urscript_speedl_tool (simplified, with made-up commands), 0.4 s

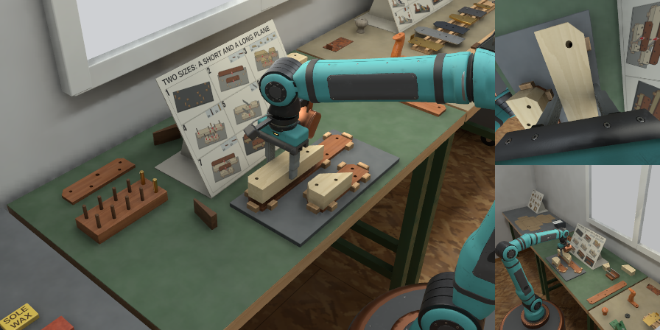R 74 815 1089, 1 100 1, -74 0 67, 56. Base. Camera 1730, 0 60 80, 100 1 0

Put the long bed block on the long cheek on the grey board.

speedl(in_tool([0.000, -0.001, 0.023, 0.00, 0.00, 0.00]), a=5)
rq_move(149)
set_base([0.000, 0.000, 0.000])
